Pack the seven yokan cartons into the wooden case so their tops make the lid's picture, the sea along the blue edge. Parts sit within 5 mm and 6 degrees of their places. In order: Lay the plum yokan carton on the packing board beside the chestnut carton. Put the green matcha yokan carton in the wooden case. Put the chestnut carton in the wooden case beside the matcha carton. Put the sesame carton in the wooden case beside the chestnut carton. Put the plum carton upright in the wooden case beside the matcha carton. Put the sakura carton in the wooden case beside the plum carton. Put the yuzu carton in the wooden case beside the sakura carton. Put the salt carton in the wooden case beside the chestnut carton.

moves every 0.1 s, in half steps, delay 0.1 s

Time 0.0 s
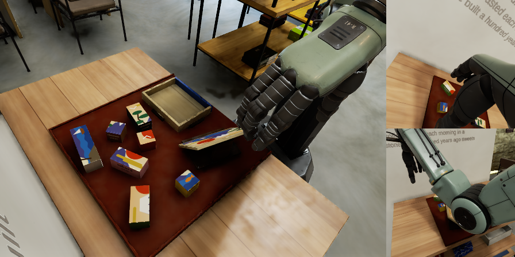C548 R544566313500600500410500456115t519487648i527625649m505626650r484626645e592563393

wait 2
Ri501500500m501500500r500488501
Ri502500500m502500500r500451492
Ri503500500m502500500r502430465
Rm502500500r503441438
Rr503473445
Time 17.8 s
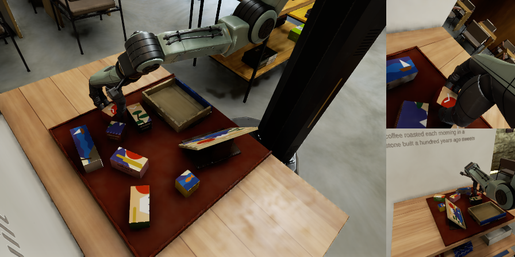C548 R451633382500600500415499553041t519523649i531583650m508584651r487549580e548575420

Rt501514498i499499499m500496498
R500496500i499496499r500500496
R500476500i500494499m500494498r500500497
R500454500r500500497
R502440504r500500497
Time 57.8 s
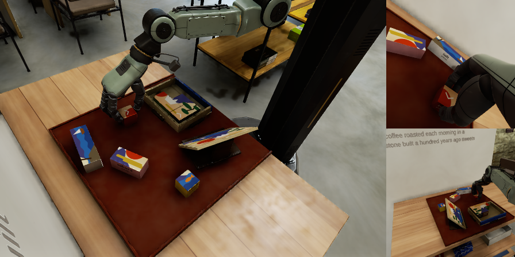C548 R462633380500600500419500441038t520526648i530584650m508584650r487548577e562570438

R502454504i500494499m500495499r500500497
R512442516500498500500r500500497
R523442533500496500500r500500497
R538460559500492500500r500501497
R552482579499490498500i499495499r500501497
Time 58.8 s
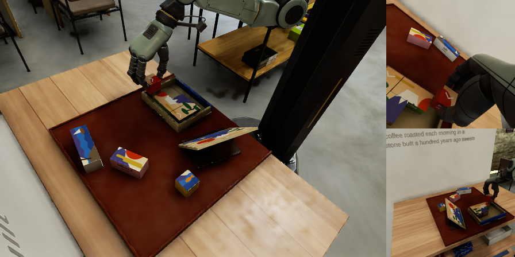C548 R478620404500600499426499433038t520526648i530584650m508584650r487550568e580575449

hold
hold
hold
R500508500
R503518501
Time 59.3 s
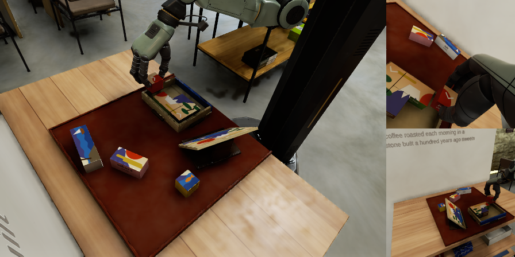C548 R479620406500600500426500432038t520526648i530584650m508584650r487552567e581575450

R504518500
R504516500
R504516500499500503500
R502518499
R500520500500500500500
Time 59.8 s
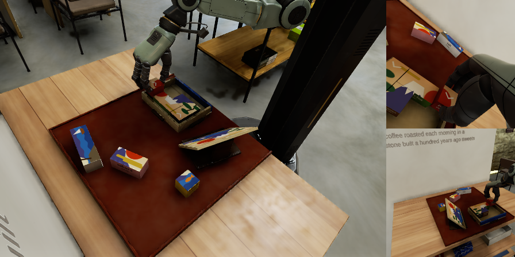C548 R480626406499600500427499432038t520526648i530584650m508584650r487552567e583575450

R497520499
R497522499t500509498
R497520499
hold
hold
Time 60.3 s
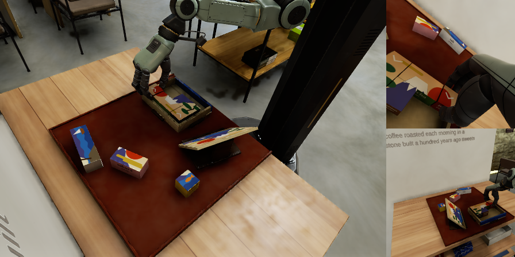C548 R480632405500600500427500432038t519526648i530584650m508584650r487552567e582575450

R500500500
hold
Rt500507499i500496499m500496499
R500500500t500502500i500499500m500499500
R500502500t500499500i500501500m500501500
R500500500
R500494500i500502500m500502500
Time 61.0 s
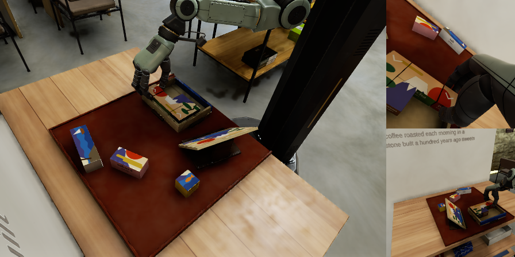C548 R480632405499600500427499432040t519525648i531584650m508584650r487552567e582575450

R499476498t500499500
R498458492500504500500t500497500i500503500m500503500
R496464469500516500500t500493500i500507500m500508500r500499503
R494480443500528500500t500491500i500510500m500511500r500499506
R491492427500534500500t500489500i500512500m500512500r500499506
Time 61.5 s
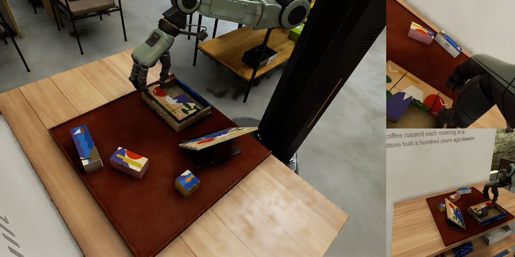C548 R479625402499600500423499436048t519521648i531589650m508589650r487552568e582575449

R490496420500536500500t500489500i500512500m500511500r500499507
R490500420500538500500t500488500i500511500m500511500r500499506
R489500419498540501500t500488500i500511500m500511500r500498505
R490500416498542501500i500508500m500509500
R489498414500542500500i500505500
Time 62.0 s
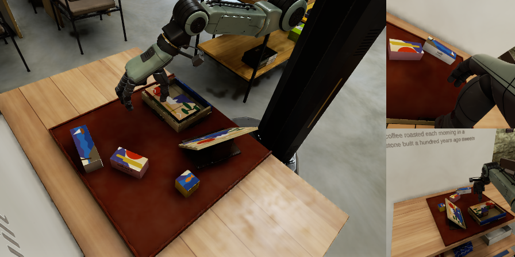C548 R476624381500600500405500468084t519504648i531607650m508607650r487549578e576574441

R489498410500544500500
R489500405498546501500
R488500408498544501500
R491498422500538500500
R492498433500534500500
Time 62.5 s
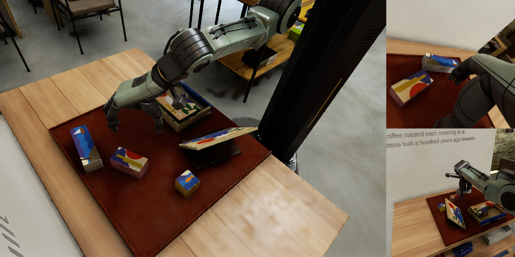C548 R473624355500600500401500510094t519499648i531612650m508613650r487548580e562566420

R492500437497530499500
R491500446497526499500
R495502458500520500500
R498500477500512500500
R499500494
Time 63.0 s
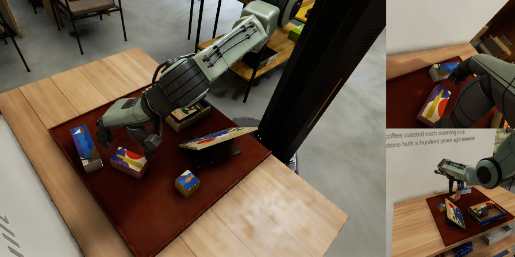C548 R471624339500600500407500537094t519499648i531612650m508613650r487548580e552551399

hold
hold
R501518502
R501538502
R501540502
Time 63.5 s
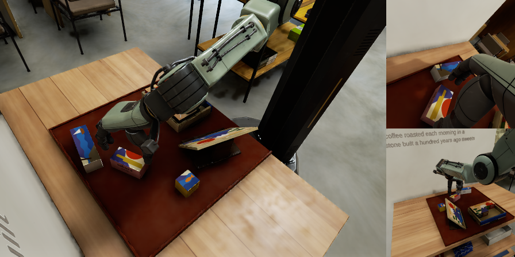C548 R471627339500600500408500538094t519499648i531612650m508613650r487548580e551549397

R498530501
R500516500
hold
R500500500
hold
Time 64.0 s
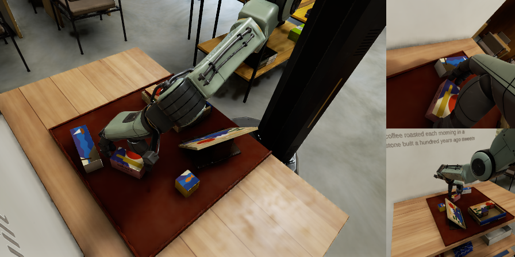C548 R471633339500600500408500538094t519499648i531612650m508613650r487548580e550548396

Rt500504501i500498500m500499500
Rt500507501i500495500m500495500
Ri500495500
Rt501500500i500495500m500495500
Rt500498500i500495500m500495500
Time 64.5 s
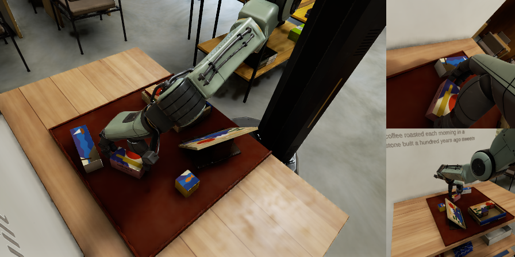C548 R471633339500600500408500538084t519504649i531607650m508608650r487548579e550548396

Ri500499500m500495500
Rt500503500i500499500m500500499
Rt500509500i500498500m500500499r500500497
R502498499t501513500i500495500m500498499r500500496
R501484502t500510500m500497500
R499466503500498500500t500510500i499493500m500494500r500500497
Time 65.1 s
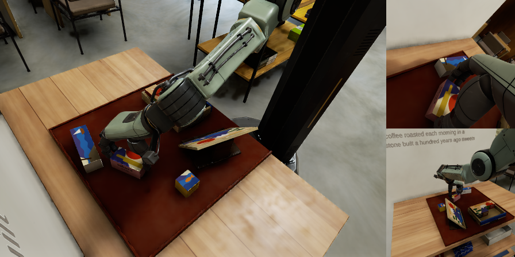C548 R471633339500600500408500538082t519505649i531606650m508607649r487548576e550549397

R502456508500492500500r500500497
R504450513500484500500t501510500r500500497
R506456517500482500500r500501497
R504468513500486500500r500501497
R502482508500490500500
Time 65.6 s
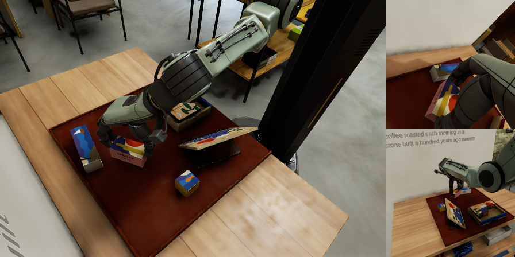C548 R472622341500600500404500529081t519505649i531605650m508606650r487549572e555556404

Rr500501497
hold
hold
Rr499502499
R501500502
Re499490498
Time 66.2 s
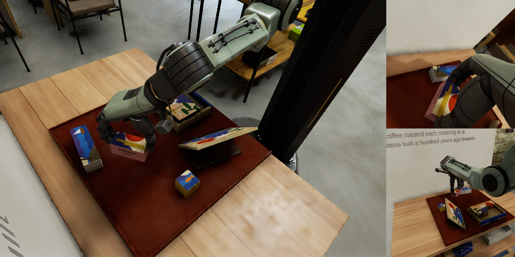C548 R472620342500600500403500525081t519505649i531605650m508606650r486551568e556558406

R500500500e498480496
Re498472496
Re498468496
Re496462495
Re495458494
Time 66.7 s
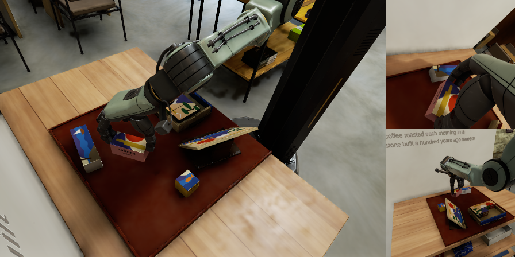C548 R472620342500600500403500525081t520505649i531605650m508606650r486552568e555549406

Re495456494
Re495456494
Re494458492
Re494462492
R500496500t499511501e494468492
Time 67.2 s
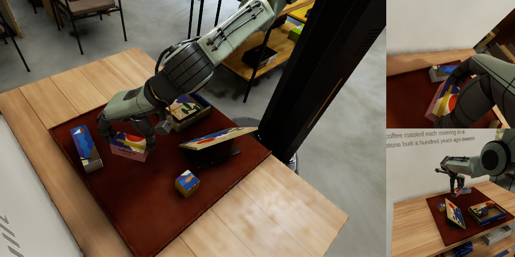C548 R472620342500600500403500525081t520505649i531605650m508606650r486552568e554537404

Re495476494
hold
hold
hold
hold
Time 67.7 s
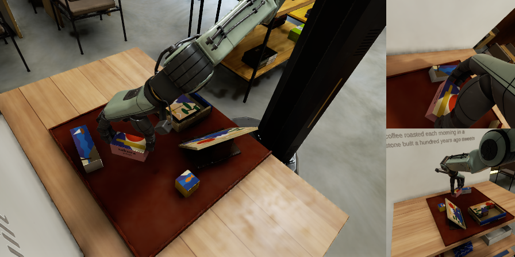C548 R472620342500600500403500525081t518505649i531605650m508606650r486552568e553534403

R501498502500498500500
R504496513500486500500
R507496528500472500500
R511496537500462500500
R514496542500456500500t501511500i500494500
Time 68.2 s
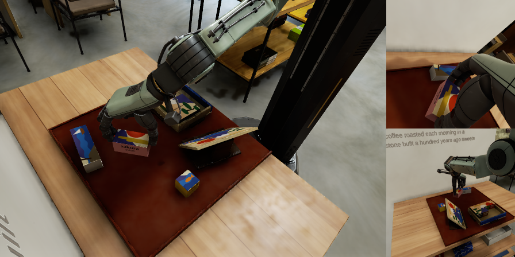C548 R473620346500600500401500510081t518505649i531605650m508606650r486552568e557539409

R513498545500452500500
R512500543500452500500
R511500541500454500500
R511498541500456500500
R511498541500456500500
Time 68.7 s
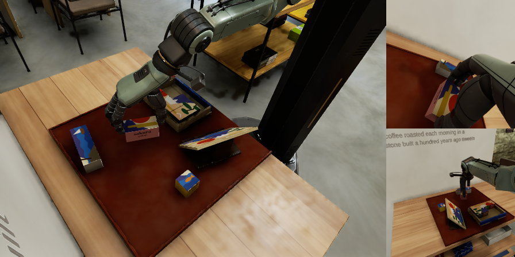C548 R477619358500600500406500466081t519505649i531605650m508606650r486552568e566550428

R513500540499456498500
R513500540499458498500
R510498539500458500500
R510500539500458500500
R510500539500456500500
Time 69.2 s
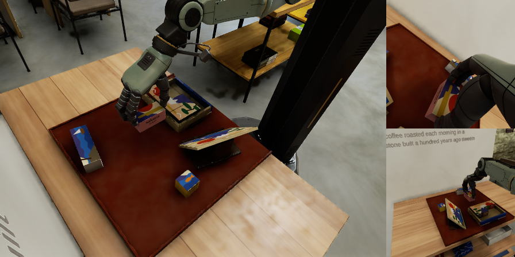C548 R480619370500600500431500428081t519505649i531605650m508606650r486552568e571553440

R511500541500454500500
R512498543500454500500
R512498543502452499500
R514498547502448499500
R517500552501442497500
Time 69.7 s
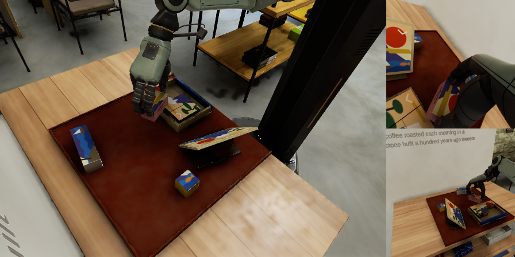C548 R484619382499600500471499404081t519505649i531605650m508606650r486552568e568553443

R517500556501438497500t502511500
R517500561502434499500
R519500566502428499500
R518500569504424498500
R520500568504424498500
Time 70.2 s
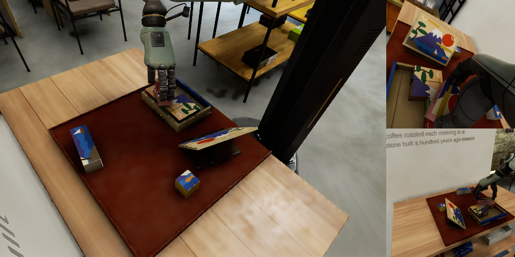C548 R489619400499600499536500407081t520505649i531605650m508606650r486552568e557549445

R517500558503436496500
R512500543503456496500
R507500523504476498500
R504500507504490498500
hold
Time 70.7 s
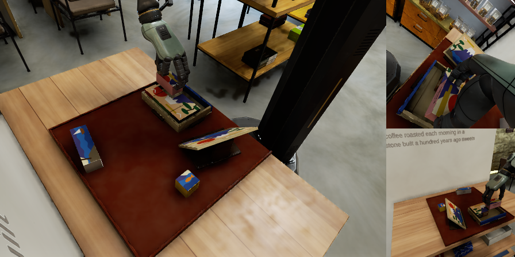C548 R492620409500600499567499426081t520505649i531605650m508606650r486552568e551547445

hold
R501508502500500500500t499511500m499496500
R501518502499498503500
R501518497
R502514495
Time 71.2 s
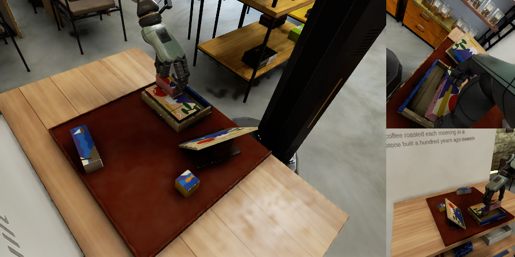C548 R492622409499600499568500427081t519505649i531605650m508606650r486552568e550546444

R500514496
R501516497
R500516500
R498516501
R498510501
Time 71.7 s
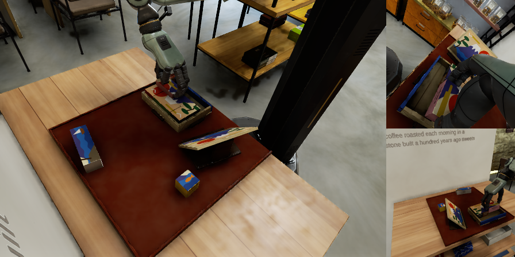C548 R492627408499600499568500427081t519505649i531605650m508606650r486552568e549546444

hold
hold
R500500500t501508501i500495501m500496500
Rt500503500i500498500m500499500
Rt500499500i500501500m500501500
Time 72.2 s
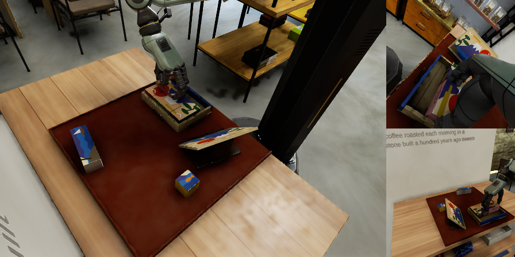C548 R492628408499600499568500427082t519504649i531605650m508606650r486552568e548545444

R500494500
R499476498i500501500m500501500
R501464493500502500500t500498500i500503500m500503500r500499502
R505472469498508501500t500496500i500506500m500505500r501497507
R507486441498516501500t500497500i500505500r501497508
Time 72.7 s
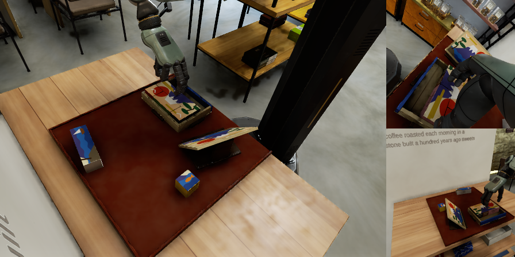C548 R492623407499600499567500426086t519502649i531608650m508608650r486551569e550546444

R507494410499524503500r500498508
R507496387497530504500
R510498375495532504500r500500503
R513498371495534507500
R511498372495536507500r500500501
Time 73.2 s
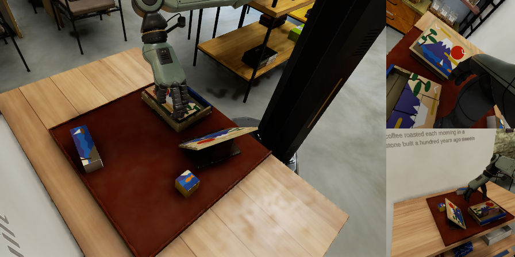C548 R494621374494600498542501409092t519500649i531612650m508612650r486549579e556548436

R511498372495534507500r500500501
R510496370496534506500
R510496370496534506500
R510498370497534508500
R510498370497536508500
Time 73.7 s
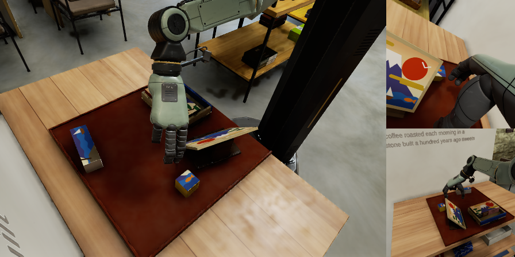C548 R496621342489599500514501401092t519500649i531612650m508612650r486549580e559547426

R513498380497536508500
R513500395498536510500
R518502431498538510500
R518504464497536508500
R521506483499536507500
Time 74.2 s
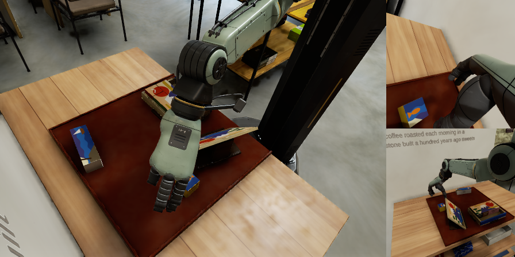C548 R500621315483598505475501403092t519500649i531612650m508612650r486549580e562542410

R521506498502538508500
R522510518503538510500
R523512529504538507500
R525512532504538507500
R521508534504536507500
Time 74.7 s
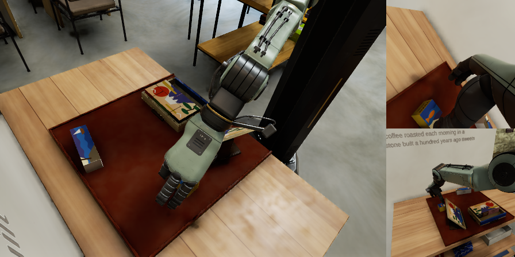C548 R506623319480597513445500417092t519500649i531612650m508612650r486549580e569545412

R519508533504532505500
R511506522504518503500
hold
hold
hold
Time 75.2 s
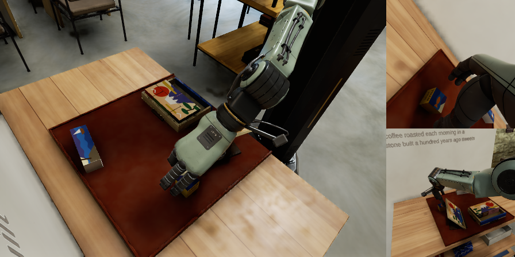C548 R509625325480596519430500428092t519500649i531612650m508612650r486549580e574547414

R500520500t500502500i500498500m500498500
R500540500t500505500i500494500m500495500
R500542500t500508500i500491500m500492500
R499536498t500510500i500490500m500490500
R502520499t500511500i500490500m500489500
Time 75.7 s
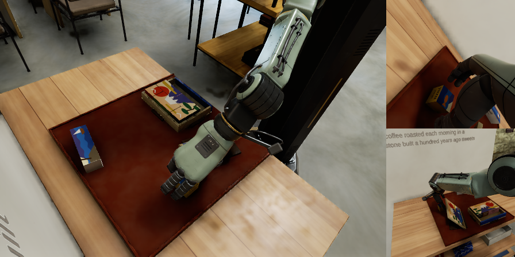C548 R509632325480596520430500428079t519506649i531605650m508605650r486549580e573546412

Rt500511500i500489500m500489500
R501500502t500510500i500495500m500495500
Rt500503500i500495500m500495500
Rt500502500i500496500m500496500
Rt500499500i500499500m500499500
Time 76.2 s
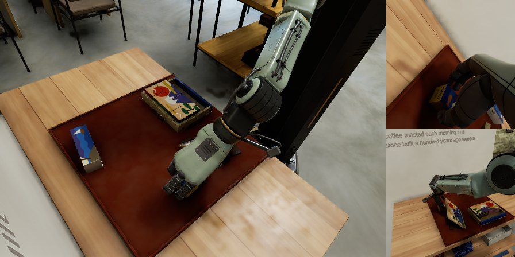C548 R509634325480596519430500428054t519519649i531593650m508593650r486549580e573545411

Rt500504500i500498500m500498500r500500499
Rt500501500m500498500r500499500
Rt500504500i500495500m500495500r500500501
Rt500505500i500495500m500495500r500500501
Ri500495500m500495500
Rt500504500i500495500m500495500
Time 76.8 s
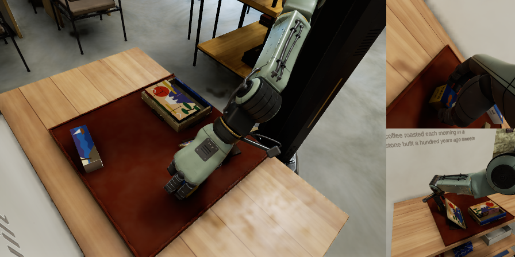C548 R509634325480596519430500428045t519523649i531587650m508587650r486548580e573545411

Rt500504500i500495500m500495500
Rt500501500i499500500m500499500
Rt500505499i499499500m500499499r500500498
Rt501510498i499497499m500497498r500500496
Rt501511498i500496499m500495498
